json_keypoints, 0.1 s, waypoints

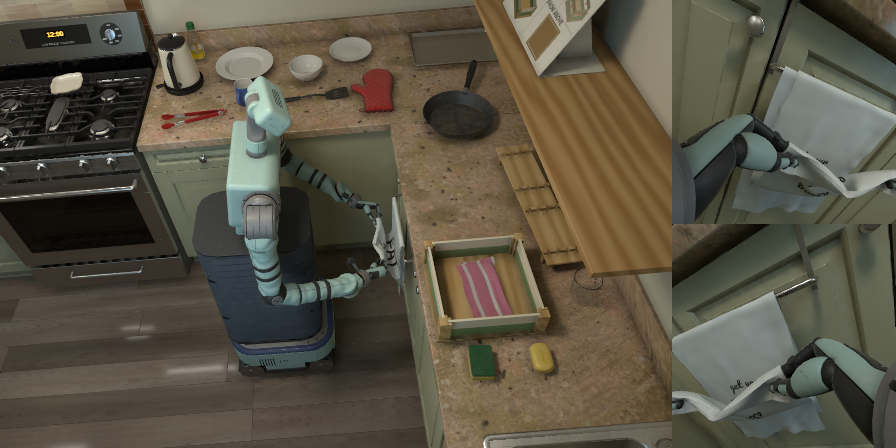R 445 -75 666, 23 90 -36, 97 -24 2, 0, tips 13 34 105, 18 41 105, 4 40 106. L 445 119 667, 24 -90 -36, -97 -25 -2, 0, tips 14 -35 105, 19 -44 106, 5 -40 105. Base. Camera 325 -1389 2421, -2 65 -76, 100 -5 -7
{"right": {"points": [417.1, -183.5, 708.8, 435.0, -72.7, 665.4, 454.4, -77.5, 665.7], "thumb": [12.8, 33.7, 105.3], "index": [18.2, 41.5, 105.3], "middle": [4.0, 39.7, 105.9]}, "left": {"points": [415.8, 227.3, 710.0, 435.3, 116.7, 666.6, 454.7, 121.8, 667.0], "thumb": [14.0, -35.0, 105.5], "index": [19.1, -43.7, 106.0], "middle": [4.7, -40.3, 105.4]}, "base": [0.0, 0.0, 0.000]}

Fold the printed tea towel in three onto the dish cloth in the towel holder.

{"right": {"points": [418.5, -184.2, 740.3, 435.6, -73.0, 697.3, 455.4, -77.9, 697.3], "thumb": [16.3, 61.2, 92.1], "index": [15.8, 23.0, 96.5], "middle": [4.2, 29.6, 99.7]}, "left": {"points": [416.2, 227.9, 735.6, 435.6, 117.0, 692.9, 454.9, 122.1, 693.0], "thumb": [16.1, -62.5, 92.6], "index": [15.4, -25.3, 97.2], "middle": [4.2, -32.1, 100.8]}, "base": [-0.2, -0.7, 0.000]}
